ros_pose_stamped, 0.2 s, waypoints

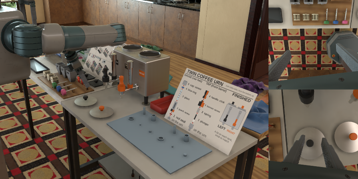R 512 41 127, 35 -13 -93, -38 -92 -1, 47. L 420 473 431, 0 0 -100, 0 -100 0, 128. Base. Camera -402 -1267 790, 65 64 -41, 71 -71 1
right_pose: {position: {x: 0.5122, y: 0.0409, z: 0.1274}, orientation: {x: 0.963, y: -0.192, z: 0.189, w: 0.031}}
right_gripper: {position: 0.0470}
left_pose: {position: {x: 0.4195, y: 0.4731, z: 0.4312}, orientation: {x: 1.000, y: 0.001, z: -0.001, w: 0.001}}
left_gripper: {position: 0.1280}
base: {forward: 0.0000, left: 0.0000, turn_left: 0.000}

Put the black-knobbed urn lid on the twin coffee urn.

right_pose: {position: {x: 0.5063, y: 0.0519, z: 0.0813}, orientation: {x: 0.974, y: 0.058, z: 0.217, w: -0.016}}
left_pose: {position: {x: 0.4199, y: 0.4727, z: 0.4311}, orientation: {x: 1.000, y: 0.001, z: -0.001, w: 0.000}}
base: {forward: -0.0001, left: 0.0007, turn_left: 0.000}
